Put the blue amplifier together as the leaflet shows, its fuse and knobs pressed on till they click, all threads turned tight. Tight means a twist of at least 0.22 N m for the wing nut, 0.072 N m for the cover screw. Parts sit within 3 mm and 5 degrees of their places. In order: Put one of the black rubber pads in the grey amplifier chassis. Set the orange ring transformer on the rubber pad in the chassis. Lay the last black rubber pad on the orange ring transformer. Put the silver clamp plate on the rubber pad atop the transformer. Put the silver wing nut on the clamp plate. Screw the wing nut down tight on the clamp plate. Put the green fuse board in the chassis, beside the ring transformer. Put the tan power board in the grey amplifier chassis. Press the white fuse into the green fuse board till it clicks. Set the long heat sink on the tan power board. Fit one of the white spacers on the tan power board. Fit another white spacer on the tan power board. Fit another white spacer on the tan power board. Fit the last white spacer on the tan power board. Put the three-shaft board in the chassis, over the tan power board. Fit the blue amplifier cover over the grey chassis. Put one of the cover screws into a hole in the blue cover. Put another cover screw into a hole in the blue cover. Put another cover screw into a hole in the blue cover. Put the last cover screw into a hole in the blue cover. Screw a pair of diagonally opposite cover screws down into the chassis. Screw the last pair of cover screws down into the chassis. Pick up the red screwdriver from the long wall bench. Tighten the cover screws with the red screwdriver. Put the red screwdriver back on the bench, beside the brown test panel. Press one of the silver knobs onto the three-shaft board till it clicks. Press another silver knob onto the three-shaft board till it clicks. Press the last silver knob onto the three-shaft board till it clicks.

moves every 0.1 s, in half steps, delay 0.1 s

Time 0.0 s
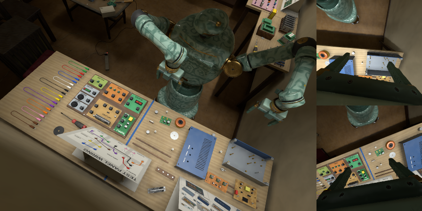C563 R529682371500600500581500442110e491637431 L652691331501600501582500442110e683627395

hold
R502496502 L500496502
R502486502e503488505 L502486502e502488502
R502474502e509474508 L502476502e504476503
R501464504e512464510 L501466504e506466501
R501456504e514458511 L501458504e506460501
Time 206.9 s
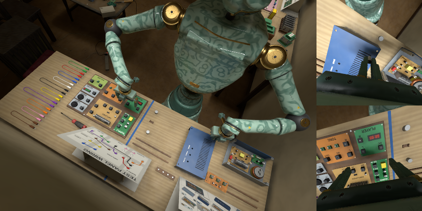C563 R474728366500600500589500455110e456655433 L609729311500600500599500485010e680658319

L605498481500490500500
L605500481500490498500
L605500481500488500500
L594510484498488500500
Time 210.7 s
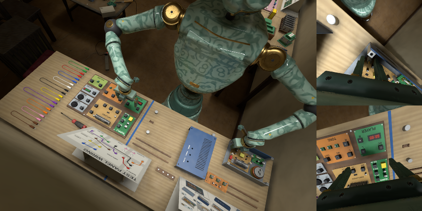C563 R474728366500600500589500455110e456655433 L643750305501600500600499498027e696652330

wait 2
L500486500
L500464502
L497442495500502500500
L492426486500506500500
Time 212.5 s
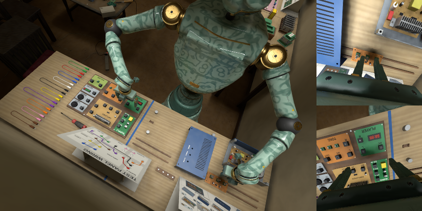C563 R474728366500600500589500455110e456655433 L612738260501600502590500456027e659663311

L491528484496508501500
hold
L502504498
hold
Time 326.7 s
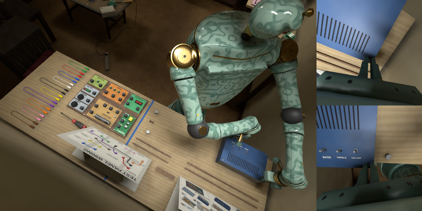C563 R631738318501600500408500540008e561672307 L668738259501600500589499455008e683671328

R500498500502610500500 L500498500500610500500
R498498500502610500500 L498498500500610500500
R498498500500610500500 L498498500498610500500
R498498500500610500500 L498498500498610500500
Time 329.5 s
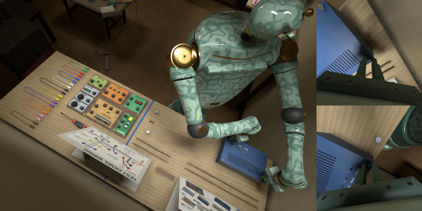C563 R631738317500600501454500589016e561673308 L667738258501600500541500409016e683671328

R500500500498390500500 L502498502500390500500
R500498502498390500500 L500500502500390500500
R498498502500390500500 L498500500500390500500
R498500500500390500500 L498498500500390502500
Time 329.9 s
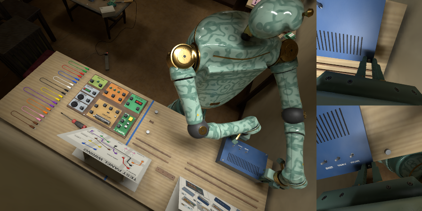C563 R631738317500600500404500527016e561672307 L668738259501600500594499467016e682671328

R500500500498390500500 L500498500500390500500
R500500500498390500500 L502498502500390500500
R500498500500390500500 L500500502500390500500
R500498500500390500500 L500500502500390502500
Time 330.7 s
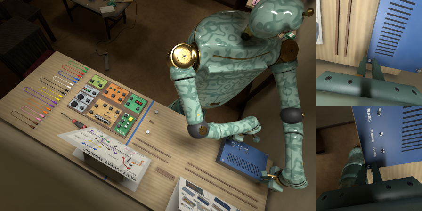C563 R631738317500600500479500402016e561672307 L668738258501600500527500596016e681672329

R500498500500476500500
hold
L500498500500500500500
hold
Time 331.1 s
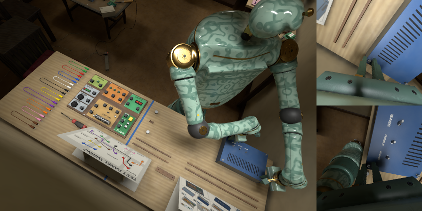C563 R631738317500600500498500400016e561672307 L668738258501600500508500600016e681673329

R500500502500504500484 L500498500500502500484
R500500502500512500500 L500498502500512500500
R500500502500526500500 L500498500500526500500
R500500500500560500500 L500498500500560500500
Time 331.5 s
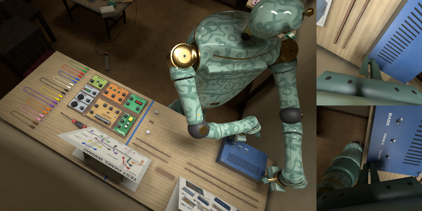C563 R631738318500600500489500401008e561672307 L668738258501600500517500599008e681673329

R500500500500592500500e499506504 L500498500500592500500
R500498500500608500500 L500498500500608500500
R500498498500610500500 L500498500500610500500
R500498498500610500500 L500498500500610500500
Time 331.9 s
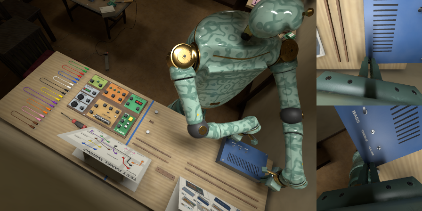C563 R631738318500600500424500435008e561672308 L668738259500600500579500561008e682672329

R500498498500610500500 L500498500498610500500
R500498498500610500500 L500498500498610500500
R498498498500610500500 L500498500500608500500
R498498498500610500500 L498498500500610498500
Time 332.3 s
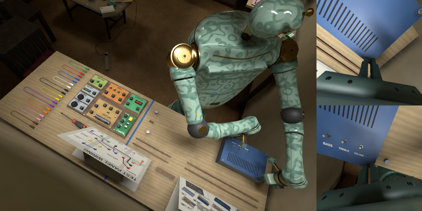C563 R631738318500600500401500511008e561672308 L668738259500600500599500484008e682672329

R498498498500610502500 L498498500500610498500e507492497
R498498498500610502500 L498498500500610500500
R498498498500610500500 L500498500500610500500
R498498498500610500500e497504504 L500498500498610500500
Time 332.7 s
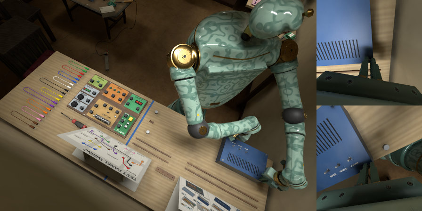C563 R631738318500600500440500580008e561672307 L668738259501600501555500417008e683671328

R498498500500610500500 L498498500498610500500
R498498500500610502500 L498498500500610500500
R498498500502610500500 L498498500500610500500
R498498500502608500500 L498498500498610500500
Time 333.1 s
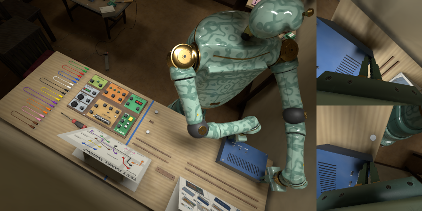C563 R631738318500600500518500598008e561673308 L668738258501600501477501403008e683670328

R498498500500610500500 L498498500498610500500
R498498500500610500500 L498498500500610500500
R498498500500610500500 L498498500500610500500
R498498500502610500500 L498498500498610500500
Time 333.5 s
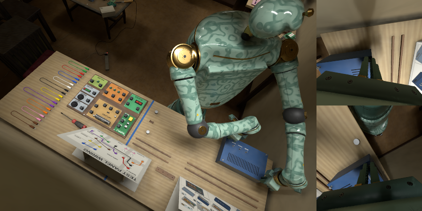C563 R631738317500600500584500554008e561673308 L668738258501600501413501450008e683670328

R498498500502602500500 L498498500498602500500
R498498500500564500500 L498498500500564500500
R498498500500524500500 L498498500500524500500
hold
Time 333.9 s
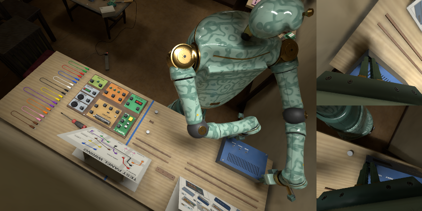C563 R631738317500600500600500508008e561673308 L668738258501600500400501498008e683670328

hold
R498498500500488500510 L500498500500488500510
R498498500498472500508 L500498500500470500508
R500498502498438500500 L500498502500438500500
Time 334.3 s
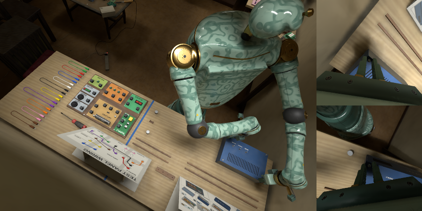C563 R631738317500600500599500517016e560673308 L667738258501600500401501488017e683670328

R502500502500406500500 L500500502500408500500e504498501
R502500502500392500500 L500500502500392500500
R500498502498390500500 L500498500500390500500
R498498502498390500500 L500498500500390500500
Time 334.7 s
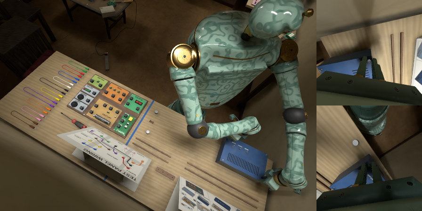C563 R631738317501600500561500580016e561673307 L668738258501600500435501424016e683670328

R498500500500390500500e501504504 L500498502500390500500
R500500500500390500500 L500500502500390500500
R500500502498390500500 L500500500500390500500
R500498502498390500500 L500500502500390502500
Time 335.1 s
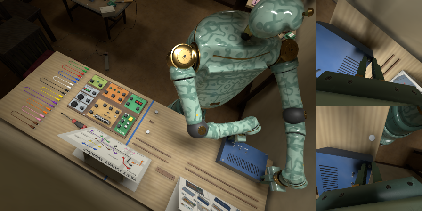C563 R631738317500600500483500599016e561673308 L668738258501600500511500401016e683670328

R500498500498390500500 L500498502500390502500
R500500500498390500500 L500498502500390500500
R500500500500390500500 L498498500502390500500
R500498500500390500500 L500500500502390500500e500496498
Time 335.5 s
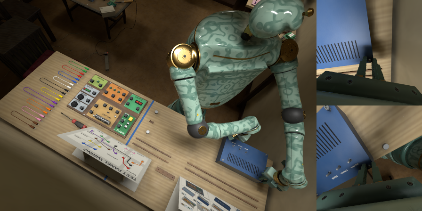C563 R631738317500600500416500555016e561672308 L667738258500600500580500440016e682671328

R500498502498390500500 L502500500500390500500
R500500502498390500500 L502498500500390500500
R500500500500390500500 L500498502500390500500
R500498500500390500500 L498498502500390500500
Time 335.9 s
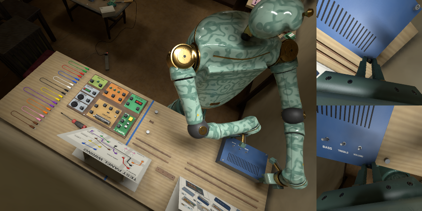C563 R631738317500600500403500476016e561672307 L668738258501600500598499518016e682671328

R500498500498390500500 L498500502500390500500
R500500502498390500500 L500500500500390500500
R500500502500392500500 L500500500500392502500
R500498500500390500500 L500498502500390502500
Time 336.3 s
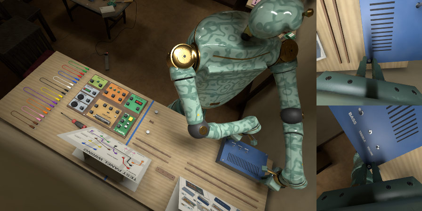C563 R631738318500600500451500413016e561672307 L668738258500600500554500584016e682672329

R500498500500398498500 L500498502500398500500
R500500500500436498500 L500500500500436500500
R498500500500476500500 L498498500500476500500
hold
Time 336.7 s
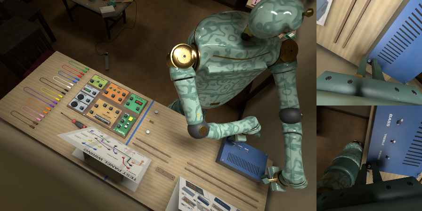C563 R631738317500600500498500400016e561672307 L668738258500600500507500600016e681673329

R500498502
R500498502500504500484 L500500500500504500484
R500500502500512500500 L500500500500512500500
R500500500500526500500 L500500500500526500500
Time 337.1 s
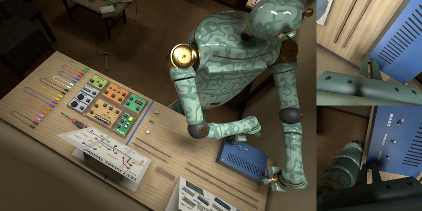C563 R631738318500600500495500400008e561672307 L668738258500600500511500599008e681673329

R500500500500560500500 L500500500500560500500
R500500500500594500500 L500500500500592500500e508492499
R500500500500608500500e499506504 L500500500498608500500
R500500500500610500500 L500498500498610500500
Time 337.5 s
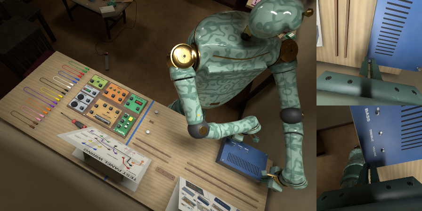C563 R631738318500600500439500421007e561672307 L668738259500600500565500576008e682672329

R500500498500610500500 L500498500500610500500
R500500498500610500500 L500498500500610500500
R500500498500610500500 L500498500500610498500
R500500498500610500500 L500498500500610498500
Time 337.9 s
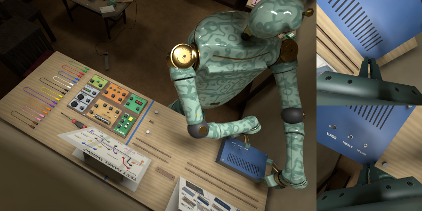C563 R631738318500600500400500490007e561672307 L668738259500600500600500504008e682671328

R498500498500610500500 L498498500500610500500
R498500498500610500500 L498498500500610500500
R498500498500610500500 L498498500498610500500
R498500498500610500500 L498498500498610500500
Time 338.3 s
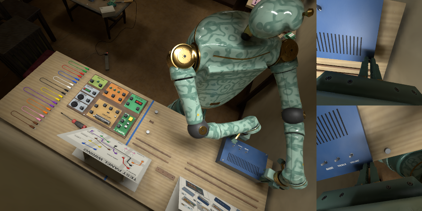C563 R631738318500600500425500566007e561672307 L668738259501600500571500430008e683671328

R498500498500610500500e499506504 L498498500500610500500
R498500500502610500500 L498498500500610500500
R498500500502610500500 L498498500500610500500
R498500500500610502500 L498498500498610500500
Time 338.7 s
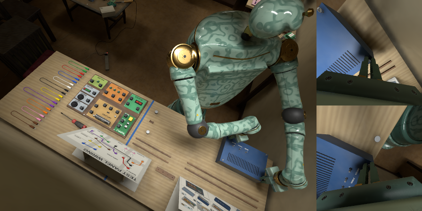C563 R631738318501600500497500600007e561673308 L668738258500600501497501400008e683670328

R498500500500610502500 L498498500498610500500
R498500500500610500500 L498498500498610500500
R498500500502610500500 L498498500500610500500e504492499
R498500500502610500500 L498498500500610500500
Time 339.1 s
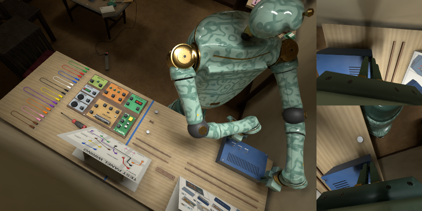C563 R631738317500600500571500570007e561673308 L668738258501600500425501434008e683670328

R498500500500610500500 L498498500500610500500
R498500502500602500500 L498498500500602500500
R498500502500564500500 L498498500500564500500
R498500502500524500500
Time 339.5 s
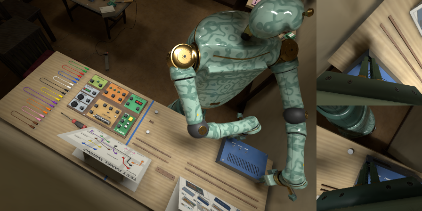C563 R631738317500600500600500510007e561673308 L668738258501600501400501496008e683669328

L498498500498504500500
hold
hold
R500500502500488500510 L498498500500488500510
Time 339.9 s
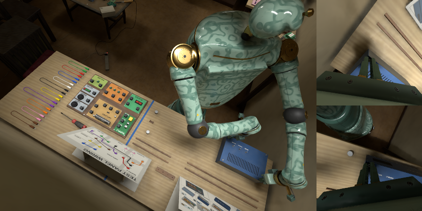C563 R631738317500600500600500508007e561673308 L668738258501600500400501498008e684670328

R500500502500470500509 L498498500500470500508
R498500502500438500500 L498498500500438502500
R500498500500408500500 L498498500500408502500
R500498500500392500500 L498498500500392500500
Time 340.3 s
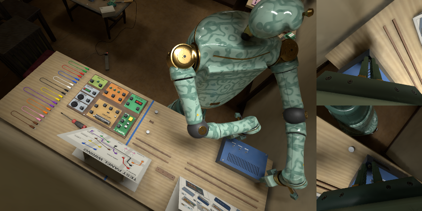C563 R631738317500600500587500549016e561673308 L668738258500600500410500457013e683670328

R500500500500390500500 L500498502500388500500
R500500500498390500500 L502500502500388500500
R500498502498390500500e497506504 L502500502500390500500e502498498
R500498502500390500500 L500500502500390500500
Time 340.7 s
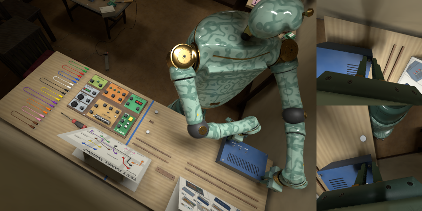C563 R631738317500600500524500597016e561673308 L667738258501600500470500404016e683670328

R500500500500390500500 L500498500500390500500
R500500500498390500500 L500500502502390500500
R500500500498390500500 L500500502502390500500
R500498500500390500500 L500498500500390500500
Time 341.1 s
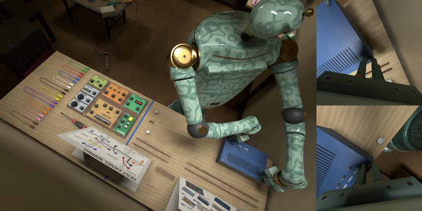C563 R631738317500600500445500584016e561673308 L668738258501600500550500413016e683671328

R500498502500390500500 L500498500500390500500
R500500502500390500500 L500500502500390500500
R500500500498390500500 L500500502500390500500
R500498500498390500500 L500498500500390500500e502498500
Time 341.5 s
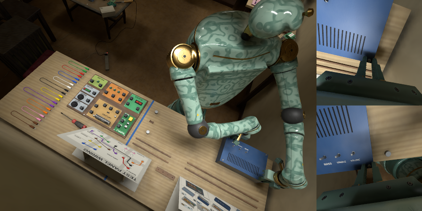C563 R631738317500600500401500517016e561672308 L668738259501600500597499477016e682672328

R498498502500392500500 L500498500500390500500
R498500502500390500500 L500498500500390500500
R500500500500390498500 L500500502500390502500
R500500500500390498500 L500498502500390500500
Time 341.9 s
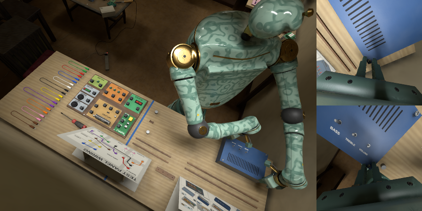C563 R631738317500600500420500440016e561672307 L668738258500600500583500556016e682672328

R500498500498390500500 L500498502500390500500
R500498500498390500500 L498500500500390500500
R500498502500398500500 L500500500500398500500
R500500502500436500500 L500500502500436500500
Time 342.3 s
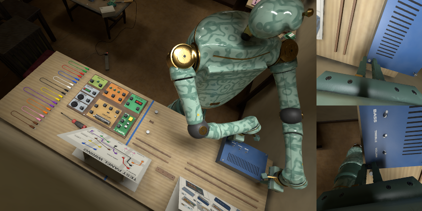C563 R631738317500600500488500401016e561672307 L668738258501600500518500598016e681673329

R500500500500476500500
hold
L500498500500500500500
hold
R500498502500502500484 L498498500500502500484
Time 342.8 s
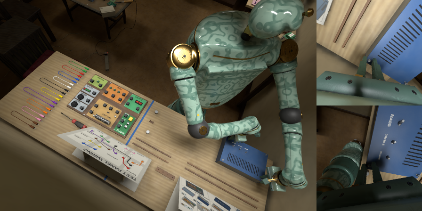C563 R631738317500600500498500400016e561672307 L668738258501600500508500600016e681673329

R500498502500512500500 L498498500500512500500
R500500500500528500500 L500498500500526500500
R500500500500560500500 L500500500498560500500
R500500500500592500500 L500500500498592500500
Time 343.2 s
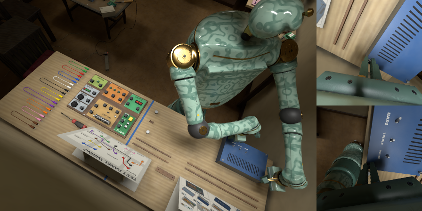C563 R631738318500600500483500401007e561672307 L668738258501600500522499597007e681673329

R500500500500608500500 L500500500500608500500e507492497
R500500500500610500500 L500500500500610500500
R500500500500610500500e497506504 L500500500500610500500
R500500500500610500500 L500500500500610500500
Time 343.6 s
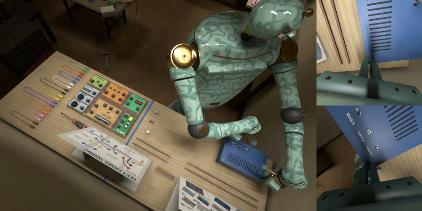C563 R631738318500600500418500443007e561672307 L668738259500600500585500553007e682672328

R500500500500610500500 L500500500500610498500
R500500500500610500500 L500500500500610498500
R500500500500610500500 L498498500500610500500
R498500500502610500500 L498498500500610500500
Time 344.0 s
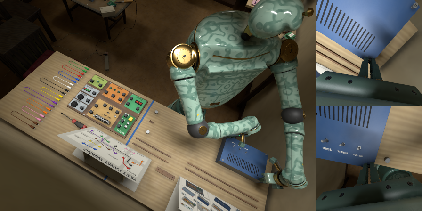C563 R631738318500600500402500521007e561672308 L668738259501600500596499474007e682671328

R498500500502610500500 L498498500498610500500
R498500500500610500500 L498498500498610500500
R498498500500610500500 L500498500500610500500
R498498500500610500500 L500498500500610500500
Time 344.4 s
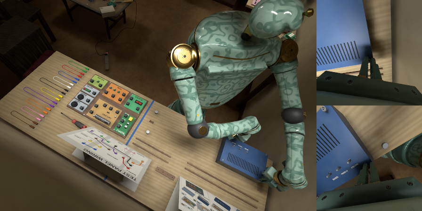C563 R631738318500600500449500586007e561672307 L668738258501600500547500411007e683671328

R498498500502610500500e499506504 L498498500500610500500
R498500500502610500500 L498498500498610500500
R500500500500610500500 L500498500498610500500
R500500500500610500500 L500498500498610500500e508494499
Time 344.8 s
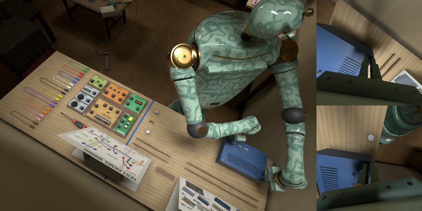C563 R631738318500600500527500596007e561673308 L667738259500600500467500406007e683671328

R500500500502610500500 L500498500500610500500
R500500500502612500500 L500498500500612500500
R500500500500610500500 L500498500500610500500
R498500500500602500500 L500498500498602500500
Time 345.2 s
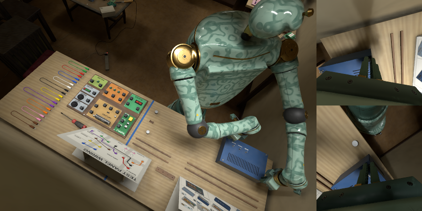C563 R631738317500600500589500546008e561673308 L668738259500600500409501460007e684669328

R498500500500564500500 L498498500498566500500
R498500500500524500500
L498500500500504500500
hold
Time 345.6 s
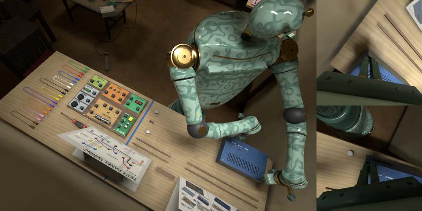C563 R631738317500600500600500509007e561673308 L668738258501600500400501498008e684670328

hold
R500500502500500500511 L500500500500500500510
hold
L500498502
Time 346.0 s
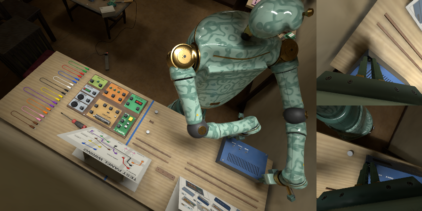C563 R631738317500600500600500508018e561673308 L668738258501600500400501498018e683669328

R500498500 L500498502
hold
hold
R500496502 L500496500500498500500
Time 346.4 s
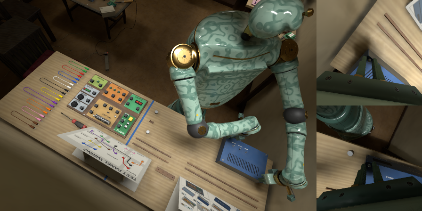C563 R631738317500600500600500509018e561673308 L668738258501600500400501498018e684670328

R500480502500490500500 L500476502500490500500
R498466500500478500500 L501458506500478500500
R497466495500454500500 L509456518500454500500
R496472489500434500500 L515466531500434500500
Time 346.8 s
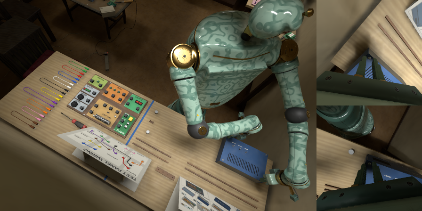C563 R631734317500600500598500520018e560670306 L668732259501600500401501485018e688668329

R493480485500424500500 L521478542502424500500
R489486482500422500500 L522486546502422500500e551496533
R487492480500422500500 L524494549502422500500
R488494478498422500500e488504498 L524498549502422502500
